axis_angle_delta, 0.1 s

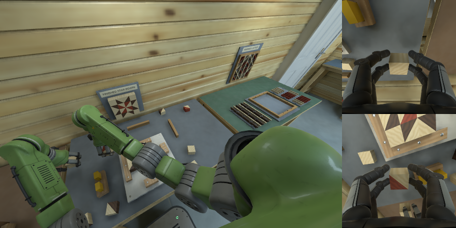R 550 92 135, 0 0 -100, -94 34 1, 39, tips 18 -28 146, 18 27 147, -18 28 147, -18 -28 147. L 575 287 114, 21 -3 -98, 13 99 0, 39, tips 18 27 146, 18 -27 146, -18 -28 147, -18 28 147. Base. Camera 106 -38 715, 62 -36 -70, -50 -86 0

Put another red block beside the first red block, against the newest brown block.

right position: 0.0 -0.1 0.0; rotation: 0.94 -0.32 -0.15 0.1; gripper: 3.9; thumb: 0.0 0.0 0.0; index: 0.0 0.0 0.0; middle: 0.0 -1.3 -0.3; ring: 0.0 1.2 -0.3
left position: 0.0 -0.1 0.0; rotation: 0.98 -0.19 -0.06 0.1; gripper: 3.9; thumb: 0.0 0.0 0.0; index: 0.0 0.0 0.0; middle: 0.0 1.2 -0.3; ring: 0.0 -1.2 -0.3
base: -0.1 -0.6 0.3
